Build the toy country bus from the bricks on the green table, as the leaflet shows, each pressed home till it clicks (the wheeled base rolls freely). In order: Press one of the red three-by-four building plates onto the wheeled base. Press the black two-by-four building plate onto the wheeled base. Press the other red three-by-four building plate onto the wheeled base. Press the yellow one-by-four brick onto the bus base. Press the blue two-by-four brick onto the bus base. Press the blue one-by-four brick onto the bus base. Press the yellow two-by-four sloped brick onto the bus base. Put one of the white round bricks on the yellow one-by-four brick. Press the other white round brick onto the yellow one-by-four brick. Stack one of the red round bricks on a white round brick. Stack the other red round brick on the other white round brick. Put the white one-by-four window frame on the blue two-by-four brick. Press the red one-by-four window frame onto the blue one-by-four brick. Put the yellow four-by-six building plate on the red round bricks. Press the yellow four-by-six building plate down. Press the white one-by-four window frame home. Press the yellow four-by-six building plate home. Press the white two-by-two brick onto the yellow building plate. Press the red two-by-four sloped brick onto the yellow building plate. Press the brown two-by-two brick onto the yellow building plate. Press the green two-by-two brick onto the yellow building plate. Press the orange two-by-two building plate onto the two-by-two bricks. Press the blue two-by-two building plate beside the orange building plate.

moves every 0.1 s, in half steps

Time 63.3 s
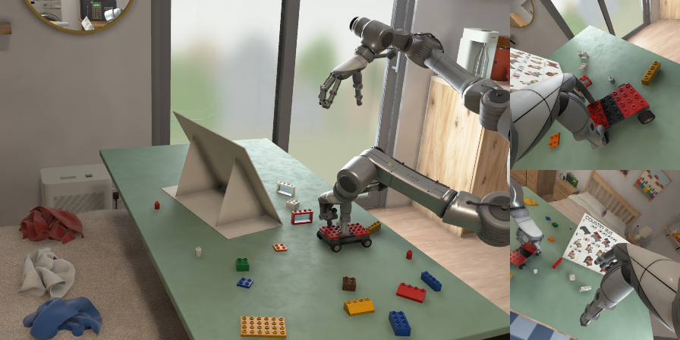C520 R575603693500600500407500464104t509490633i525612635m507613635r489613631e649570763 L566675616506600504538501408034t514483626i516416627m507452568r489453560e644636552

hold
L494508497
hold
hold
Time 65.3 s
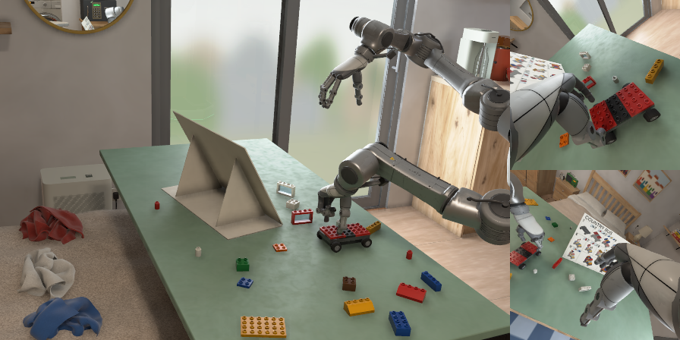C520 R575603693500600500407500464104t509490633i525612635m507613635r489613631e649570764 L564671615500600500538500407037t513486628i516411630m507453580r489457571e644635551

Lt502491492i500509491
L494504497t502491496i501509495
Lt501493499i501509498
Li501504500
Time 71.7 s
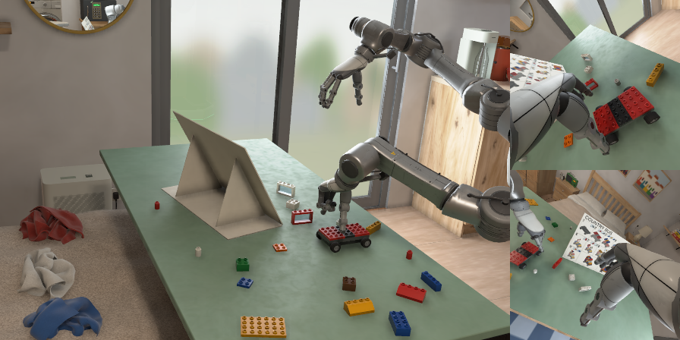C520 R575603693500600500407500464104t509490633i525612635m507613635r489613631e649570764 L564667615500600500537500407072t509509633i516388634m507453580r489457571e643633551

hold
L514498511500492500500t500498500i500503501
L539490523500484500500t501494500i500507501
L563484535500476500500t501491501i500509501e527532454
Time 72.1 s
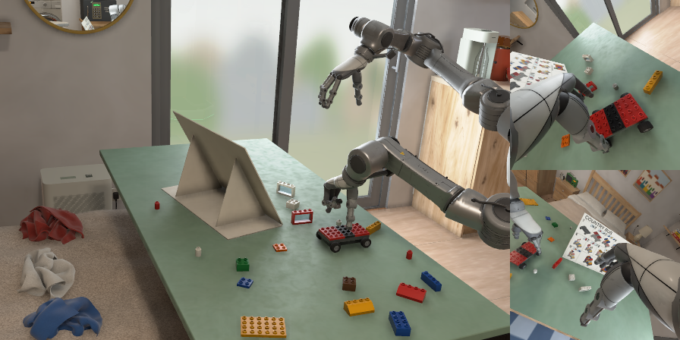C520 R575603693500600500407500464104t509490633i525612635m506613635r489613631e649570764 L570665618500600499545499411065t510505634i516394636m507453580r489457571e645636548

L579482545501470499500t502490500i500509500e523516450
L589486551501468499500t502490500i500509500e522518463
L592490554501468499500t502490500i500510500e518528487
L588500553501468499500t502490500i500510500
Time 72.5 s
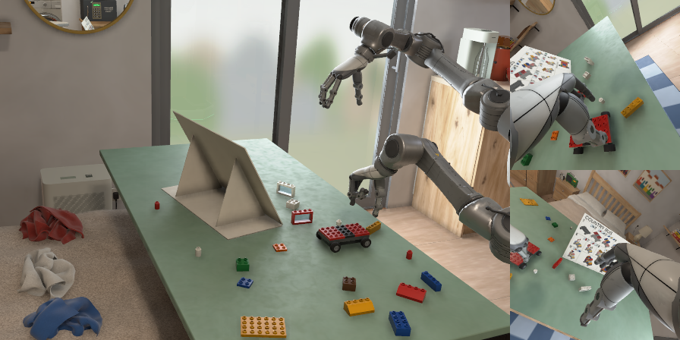C520 R576603693500600500407500464104t509490633i525612635m507613635r489613631e649570764 L589662630499600500565500424046t512492634i516407636m507453580r489457571e650641541

L578510546501470499500t502490500i500510500e507522510
L555522532501478499500t502490500i500510500e502504504
L530530518501486499500t502490501i500511500e502504504
L510524507500492497500t501492501i500511500
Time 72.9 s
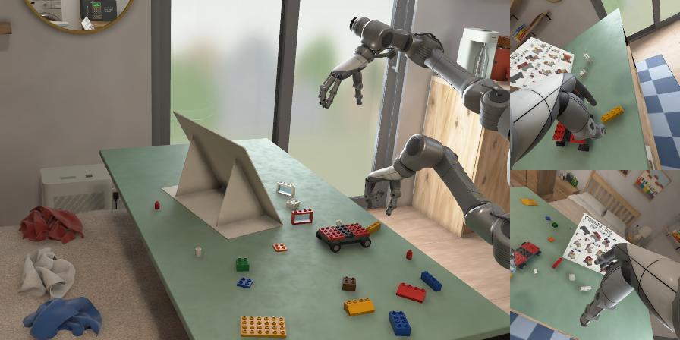C520 R576603693500600500407500464104t509490633i525612635m507613635r489613631e649570764 L600666636500600500576501435026t514479634i516421636m507453580r489457571e652645542

Lt501493500i500506500
Lt501497500i500505500
Lt501494498i501510498m500500499r500500499
Lt500500499i500502500m499500500r500500501
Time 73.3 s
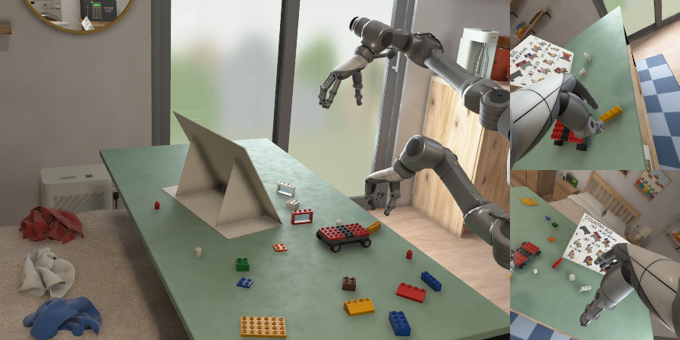C520 R575603693500600500407500464104t509490633i525612635m506613635r489613631e649570764 L600666636500600500576500435014t515472634i517431635m507453579r489456571e652646542

Lt500498500m500500501r500500501
L497506500t500494500i500505499m500500499r500500499
L492520512t500499501i499499500m500499500r500500499
L488536522500502500500
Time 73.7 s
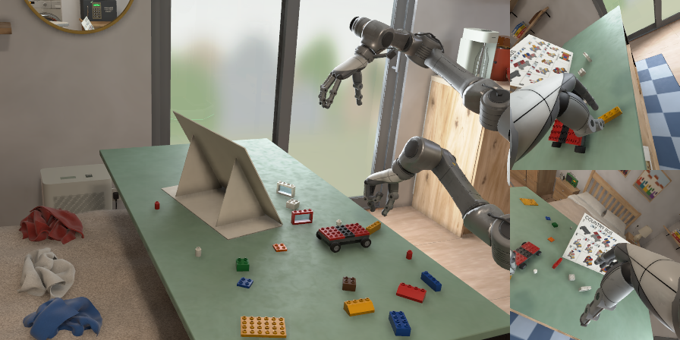C520 R576603693500600500407500464104t509490633i525612635m507613635r489613631e649570764 L599668638500600500576500435013t515470634i517430635m507453579r489457571e652646543

L489554520t500502500m500500501r500500501
L493564510
L496558504
L499542499
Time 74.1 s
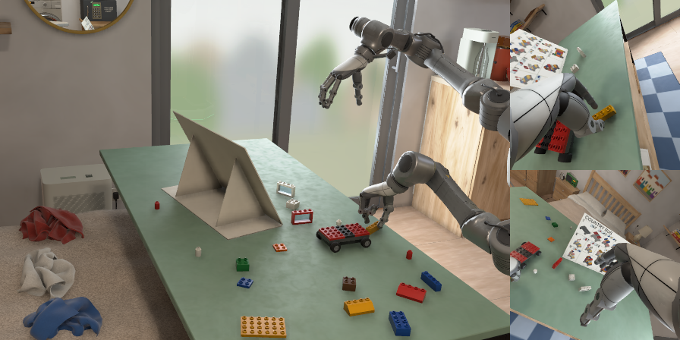C520 R575603693500600500407500464104t509490633i525612635m507613635r489613631e649570764 L598680640500600500576500434015t515471634i516428636m507453580r489457572e654651546

L499522499
hold
hold
L497504497
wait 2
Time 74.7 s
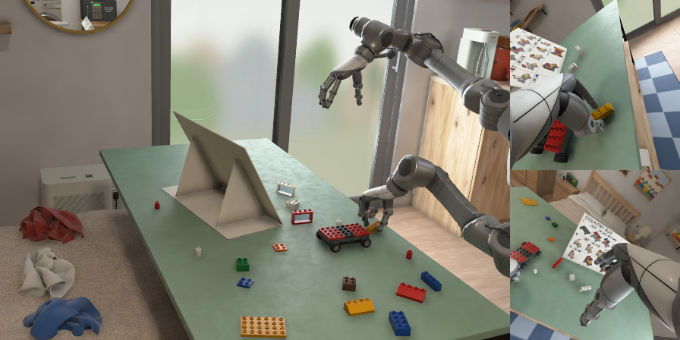C520 R575603693500600500407500464104t509490633i525612635m506613635r489613631e649570764 L598681640500600500576500434015t515471634i516428636m507453580r489457572e655653546

hold
hold
hold
L500502500
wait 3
Lt500497500i500504500
Lt500496500i500505500
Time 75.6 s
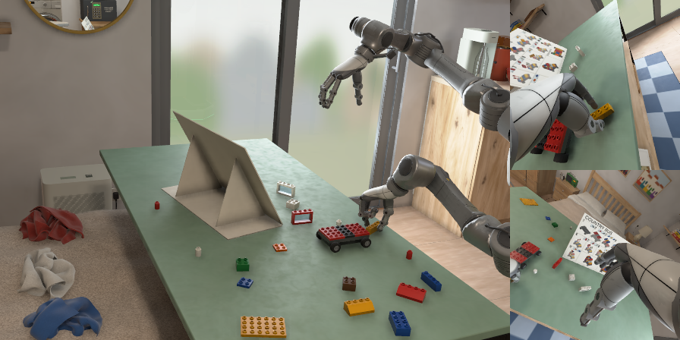C520 R575603693500600500407500464104t509490633i525612635m507613635r489613631e649570764 L598681640500600500576500434014t515470634i516429636m507453580r489457572e655653546

Li501506500
Lt501497501i501506500
Lt501497501i501506500
Lt500496500i500506500
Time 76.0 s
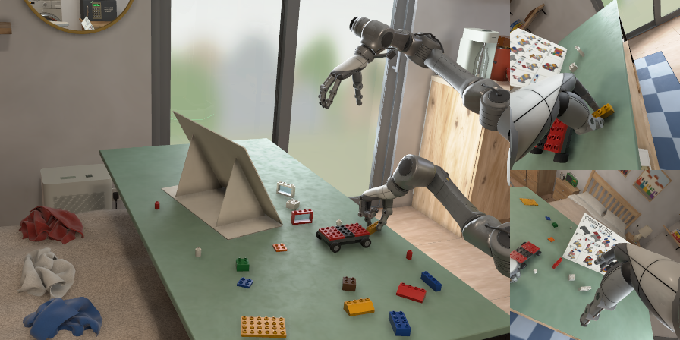C520 R575603693500600500407500464104t509490633i525612635m506613635r489613631e649570764 L598681640500600500576500434006t516467634i517435636m507453580r489457572e655653546

Li500501500
Lt501487496i502513495m500500499r500500498
Lt503475491i505524489m500500496r500500497
Lt504466485i507533483r500500497
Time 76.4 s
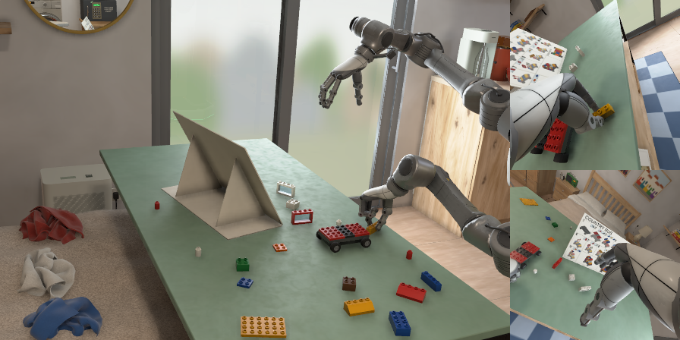C520 R575603693500600500407500464104t509490633i525612635m507613635r489613631e649570764 L598681640500600500576500434003t516464634i517438635m507453579r489456570e655653546

Lt504467485i507531484m500500497r500500497
L499500499t504466485i507532483m500500497r500500497
L499496499t504467485m500500497r500500497
L497490497t504467485m500500497r500500497
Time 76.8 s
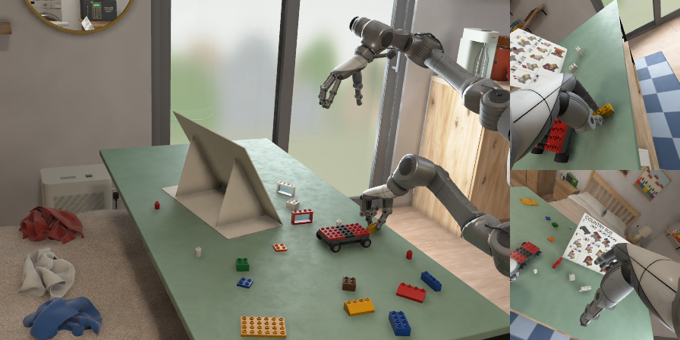C520 R575603693500600500407500464104t509490633i525612635m507613635r489613631e649570764 L598680640500600500576500434002t516463634i517438635m507453574r489456566e655653546

L497486497t503467485m500500497r500499497
L499482499t503467485m500500497r500499497
L499480499t503467485m500500497r500499497
L499482499t503467485m500500497r500499498
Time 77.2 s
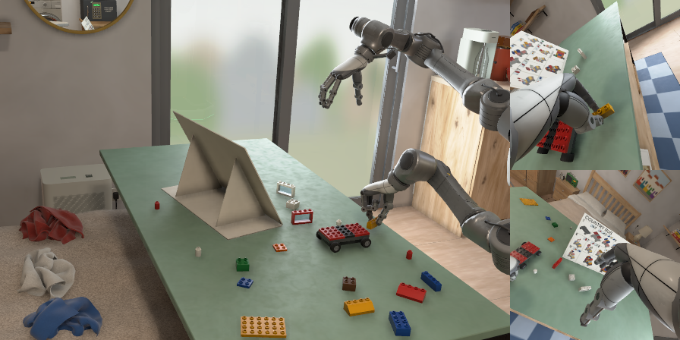C520 R575603693500600500407500464104t509490633i525612635m507613635r489613631e649570764 L598676640500600500576500434002t516463634i517438635m507452571r489455562e653651546

L499488499t503467485m500499497
Lt503467485r500498499
Lt503467485
Lt503467485
Lt503467485
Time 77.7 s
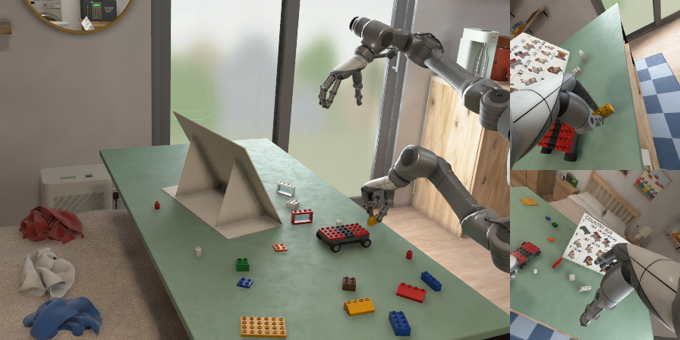C520 R575603693500600500407500464104t509490633i525612635m507613635r489613631e649570764 L598674640500600500576500434002t516463634i517438635m507451568r489453560e653650546

L497492497t503467485
L497474497500498500500t503467485
L497462497500490500500t503467485
L496460499500476500500t503467485
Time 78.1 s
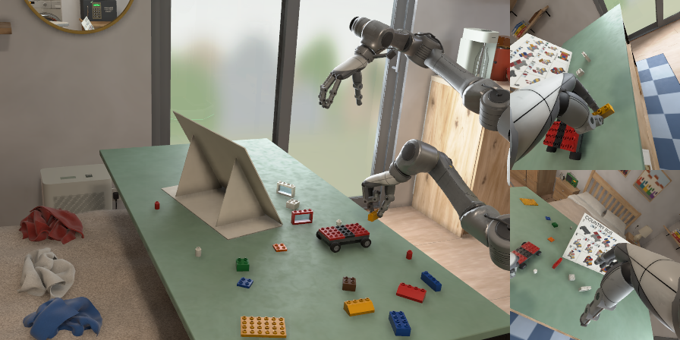C520 R575603693500600500407500464104t509490633i525612635m507613635r489613631e649570764 L598669640500600500578500437002t516463634i517438635m507451568r489453560e651648546

L491462495500468500500t503467485
L487466488501464501500t503467485
L481472482499464501500t503467485e483476515
L475480477499464501500t503467485e478460506
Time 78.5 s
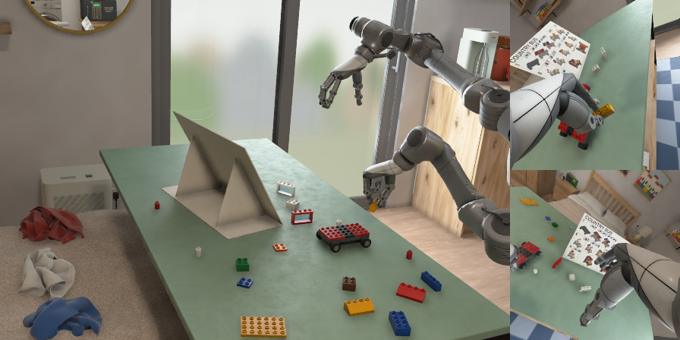C520 R575603693500600500407500464104t509490633i525612635m507613635r489613631e649570764 L596661638499600501591501458002t516463634i517438635m507451568r489453560e649645549

L471490472499462501500t503467485e477454498
L471502470499462501500t503467485e480456498
L470506471500464500500t503467485e482458499
L470512471500464500500t503467485e483460500
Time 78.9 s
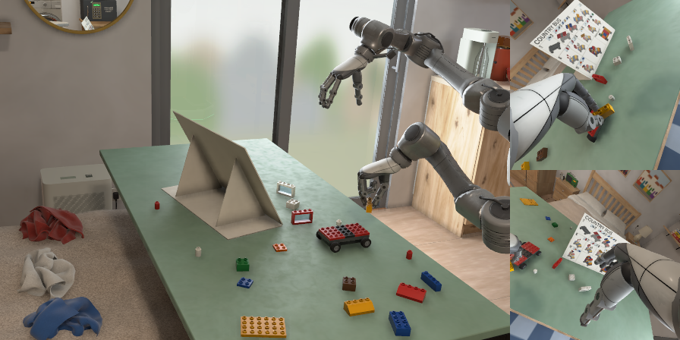C520 R575603693500600500407500464104t509490633i525612635m507613635r489613631e649570764 L591660633498600500598502482002t516463634i517438635m507451568r489453560e646637547

L470514471499464501500t503467485e483460503
L470516471499464501500t503468485e483460506
L470516471499464501500t503468485e483460509
L470516471499462501500t502468486e485462510
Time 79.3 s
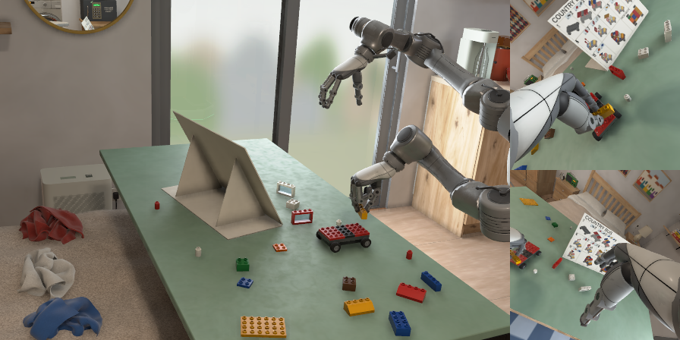C520 R575603693500600500407500464104t509490633i525612635m507613635r489613631e649570764 L585663627498600499600502509002t516463634i517438635m507451568r489453560e643630547

L471516472500464500500t502468486e485462513
L474516475500468500500t502467486e486462512
L478518479499474501500t502467486e489470512
L485522486499482501500t502467486
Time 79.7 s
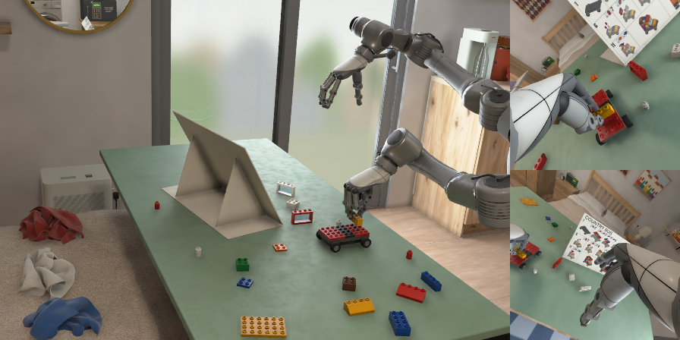C520 R575603693500600500407500464104t509490633i525612635m507613635r489613631e649570764 L579666621497600498594503535002t516464634i517439635m507451568r489453560e641624549

L491518495500490500500t502467486
Lt502467486
L497504497t502467485
Lt502467485
Lt502467486
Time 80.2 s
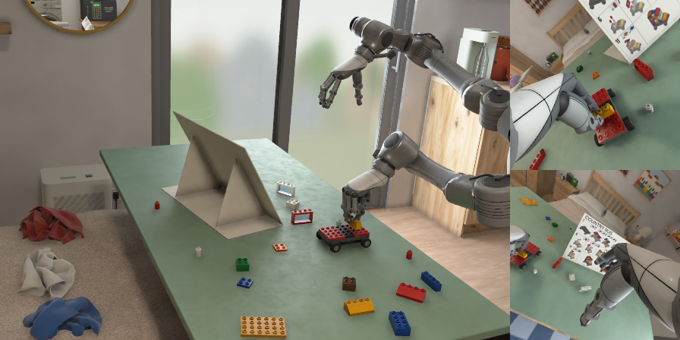C520 R575603693500600500407500464104t509490633i525612635m507613635r489613631e649570764 L578668620497600498592503539002t516464634i517439635m507451568r489453560e641624550

L499504499t502467486
Lt502467486
Lt502467486
Lt502467486
Lt502467486
Lt502467486
Lt502467486
Lt502467486
Lt502467486
Lt502467486
L496508499t502467486
L496514499497498500500t502467486
L499518499t502467486
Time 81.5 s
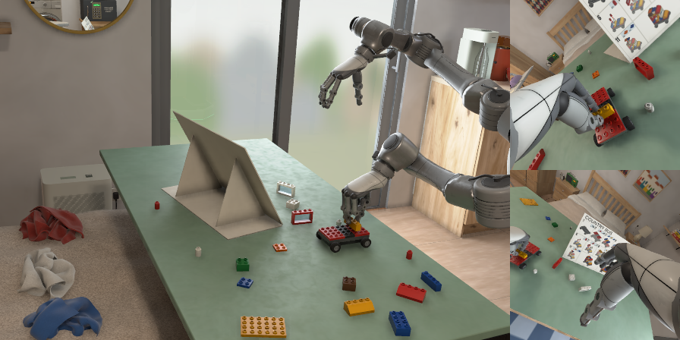C520 R575603693500600500407500464104t509490633i525612635m507613635r489613631e649570764 L578669620497600497592504540002t516464634i517439635m507451568r489453560e641625551

L499514499t502467486
L497510500t502467486
L496508499t502467486
L497506497t502467486
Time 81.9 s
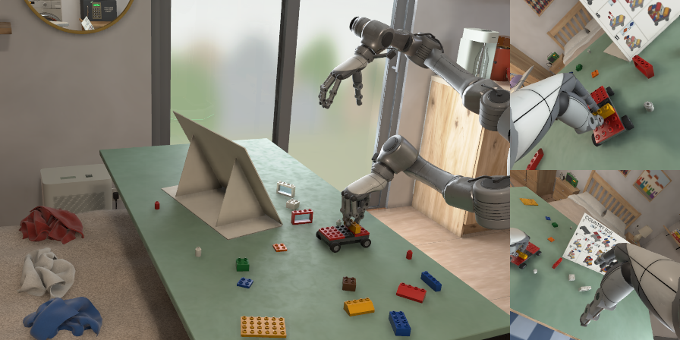C520 R575603693500600500407500464104t509490633i525612635m507613635r489613631e649570764 L578671620497600497592504540002t516464634i517439635m507451568r489453560e641626551

L498506496t502467486
Lt502467486
L499506499t502467486
L497506500t502467486
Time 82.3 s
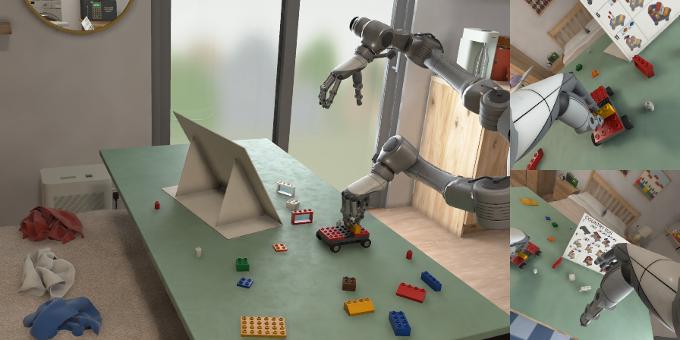C520 R575603693500600500407500464104t509490633i525612635m507613635r489613631e649570764 L578671620497600497592504540002t516464634i517439635m507451568r489453560e641626551

L496506502t501467486
Lt501467486
L499506499t501467486
Lt501467486
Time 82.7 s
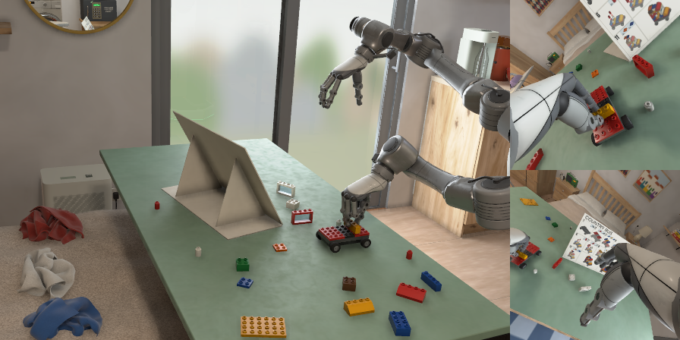C520 R575603693500600500407500464104t509490633i525612635m507613635r489613631e649570763 L578671620497600497592504540002t516464634i517439635m507451568r489453560e641626551

L499508499t501467486
Lt501467486
Lt501467486
Lt501467486
Lt501467486
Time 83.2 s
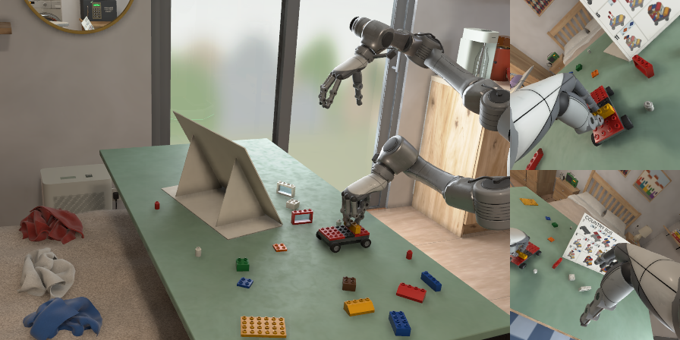C520 R576603693500600500407500464104t509490633i525612635m507613635r489613631e649570763 L578671620497600497592504540002t516464634i517439635m507451568r489453560e641626551

Lt501467486
Lt501467486
Lt501467486
Lt501467486i507533483
L499512499t501467486
L499516499t501467486
L497518500t501467486
L496522499t501467486
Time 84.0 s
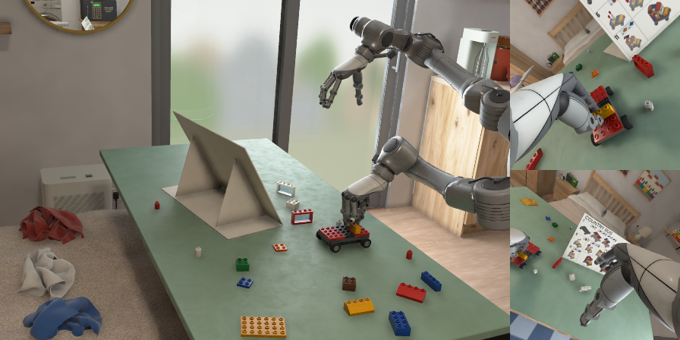C520 R576603693500600500407500464104t509490633i525612635m507613635r489613631e649570764 L578671620497600497592504540002t516464634i517439635m507451568r489453560e641627551

L497520497t501467486
L499518499t501467486
Lt501468486
Lt501468486
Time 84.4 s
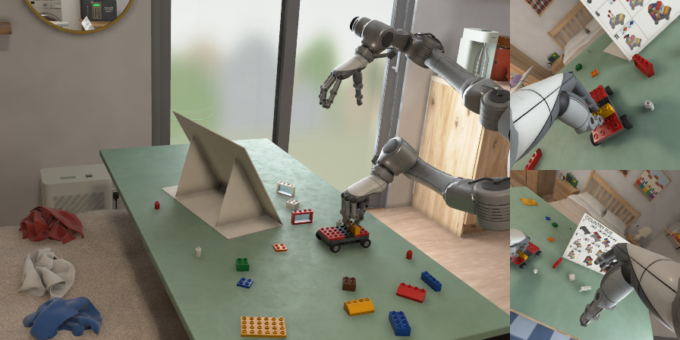C520 R576603693500600500407500464104t509490633i525612635m506613635r489613631e649570763 L578672620497600497592504540002t516464634i517439635m507451568r489453560e641627551

Lt501468486
L499516499t501468486
L499510499t501468486
L499508499t501468486
L499508499t501468486
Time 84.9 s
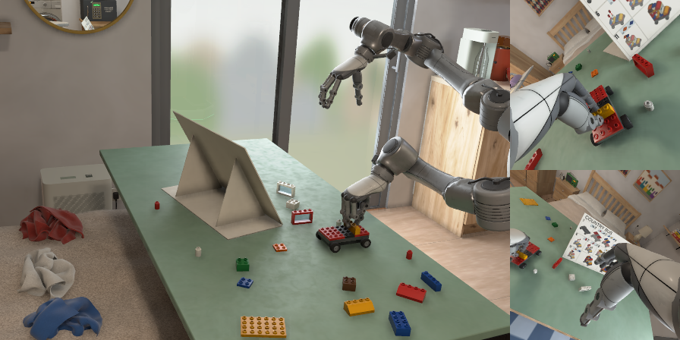C520 R575603693500600500407500464104t509490633i525612635m506613635r489613631e649570763 L578672620497600497592504540002t516464634i517439635m507451568r489453560e641627551

Lt501468486
Lt501468486
Lt500468486
Lt500468486
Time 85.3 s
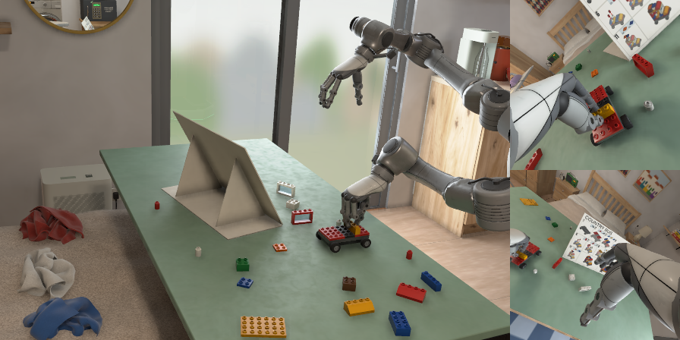C520 R576603693500600500407500464104t509490633i525612635m507613635r489613631e649570764 L578672620497600497592504540002t516464634i517439635m507451568r489453560e641627551

Lt500468486
Lt500468486
Lt500468486
Lt499483494i503518493
L499506499t500501500i500501500
Li500499500
hold
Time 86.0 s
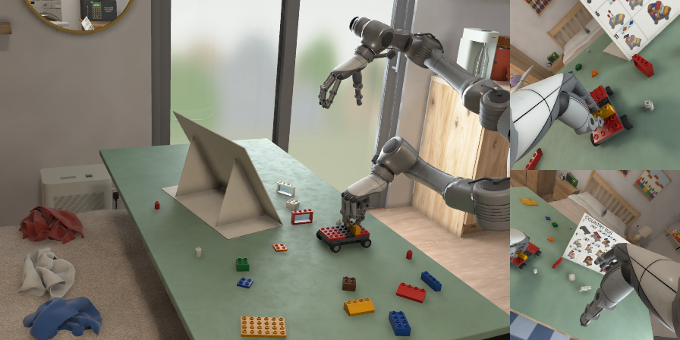C520 R575603693500600500407500464104t509490633i525612635m507613635r489613631e649570764 L578672620497600497592504540006t516466634i517437636m507451568r489453560e641627551

Lt500499500i500499500
Lt500501500
L497492500t499504499i499495499m500500501r500500501
L497468497t499506499i499491499m500500502r500502505e492470500
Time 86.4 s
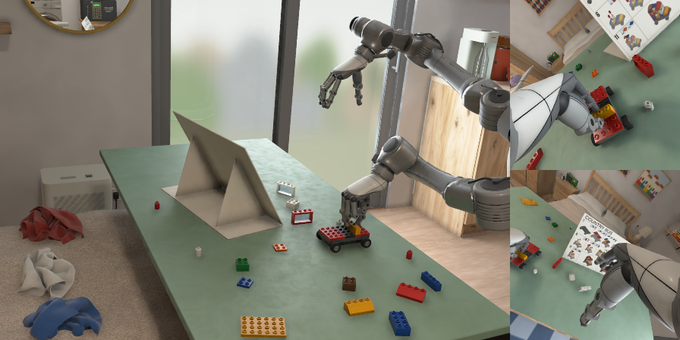C520 R575603693500600500407500464104t509490633i525612635m507613635r489613631e649570763 L578671620497600497592504540008t516467634i517435635m507451568r489453560e641627551

L500454486500510500500t499504500i499493500m500501507r500501505e495458476
L500456465501524499500t500501501m500501505r500501506e506462445
L504470443501534499500m499501507r500501505
L505482431501538499500i500501500m499500506r500502505
